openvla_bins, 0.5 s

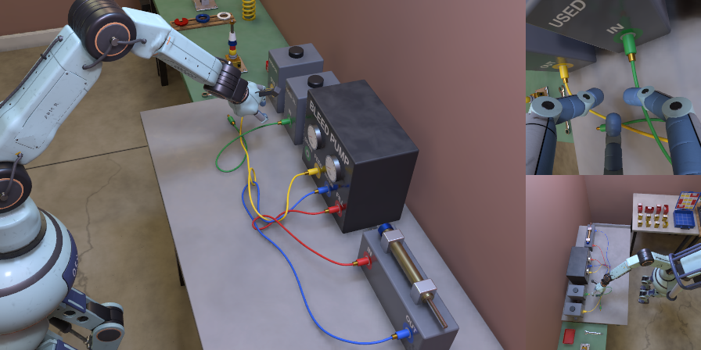R -11 -181 1575, 34 17 93, -41 91 -2, 25, tips 0 -20 147, 18 10 147, -17 10 147. Base. Camera 1931, 1 -72 -70

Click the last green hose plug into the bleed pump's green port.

107 124 132 130 75 79 45 128 128 128 128 128 128 128 128 128 128 128 128
